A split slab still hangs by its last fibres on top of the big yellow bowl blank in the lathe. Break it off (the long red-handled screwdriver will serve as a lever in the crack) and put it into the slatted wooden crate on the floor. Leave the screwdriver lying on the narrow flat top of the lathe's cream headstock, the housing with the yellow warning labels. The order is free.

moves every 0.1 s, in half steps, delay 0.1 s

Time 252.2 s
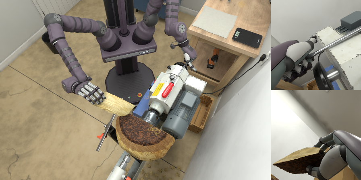C561 R454688340577513438515401498026t516520639i523563641m504559641r487555636l472557621e380673454 L571740421491597480416504554000t559386586i522460557m505462554r488465547l472461549e545646533

L524498542505500507500
L520494539503500507500l500499499
L510472533503500507500
L496442523505500507500
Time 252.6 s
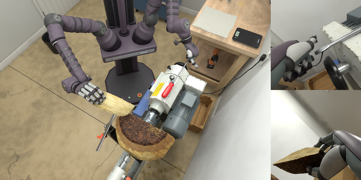C561 R454688340577513438515401498026t516520639i523563641m504559641r487555636l472557621e380673454 L575739428487598482416498554000t559386586i522460557m505462554r488465547l472461548e541646537

L479416516505502507500
L462406513505506507500
L438406504503512504500l499499499
L413410494502518498500
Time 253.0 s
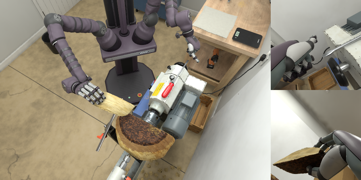C561 R454688340577513438515401498026t516520639i523563641m504559641r487555636l472557621e380673454 L571726430483597485417494555000t559386586i522460557m505462554r488465547l472461548e537646544

L398416487499522494500
R501498506500498498500 L389420485498526492500l500499499
R506506521500490498500 L389422483497526493500
R516514540497480496500 L389422483497526493500
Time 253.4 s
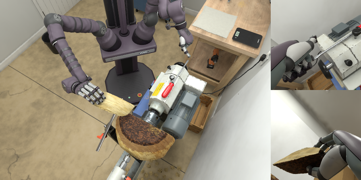C561 R454688340578513438515401498026t516520639i523563641m504559641r487555636l472557621e379674454 L553711428485598486425497566000t559386586i522460557m505462554r488465547l471462547e536647548

R521522557497474494500 L388424481497526493500l500499499
R527526564497470493500 L388426477496526491500
R529528566496468491500 L386434469494526491500
R529528566496466491500 L386442459495526493500l500499499
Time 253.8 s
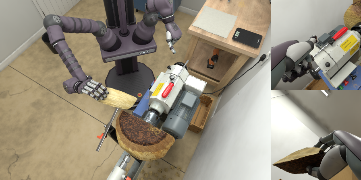C561 R459692350586510451512401501026t516520639i523563641m504559641r487555636l472557621e378676453 L534698424488598486436503577000t559386586i522460557m505462554r488465547l472462547e538647545

R529528568497466493500 L389456444497526493500
R529528568497466493500 L391470429497524493500
R529528568497466493500 L395482418497524493500l500499499
R531528565497466493500 L398488414495524495500
